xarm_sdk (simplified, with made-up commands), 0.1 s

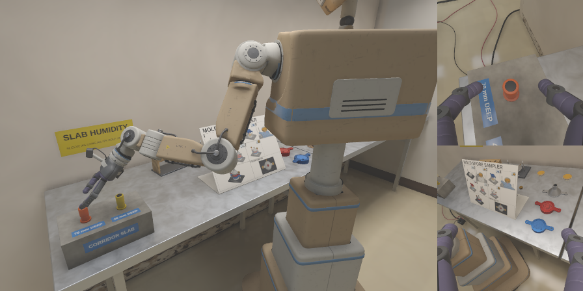R 302 -295 435, 28 76 -58, 80 -52 -30, 126, tips 0 -74 146, 0 74 147. L -38 794 173, -18 70 -69, 97 26 0, 69, tips 0 44 146, 0 -42 147. Base. Camera -716 461 584, 92 -11 -37, -12 -99 -1
right.set_servo_cartesian([301.6, -295.3, 434.8, -152.8, -48.9, 35.9])
right.set_gripper_position(850)
right.move_thumb(0.0, -74.4, 146.1)
right.move_index(0.0, 73.6, 146.7)
left.set_servo_cartesian([-38.1, 794.5, 172.5, 179.8, -46.2, 105.1])
left.set_gripper_position(468)
left.move_thumb(0.0, 43.5, 145.7)
left.move_index(0.0, -42.4, 146.8)
base.move(0.0, 0.0, 0.0)

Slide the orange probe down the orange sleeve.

right.set_servo_cartesian([301.8, -295.6, 434.7, -152.8, -49.0, 35.9])
left.set_servo_cartesian([-31.2, 767.2, 210.7, 180.0, -46.1, 105.0])
left.set_gripper_position(472)
left.move_thumb(0.0, 44.1, 145.6)
left.move_index(0.0, -43.6, 146.6)
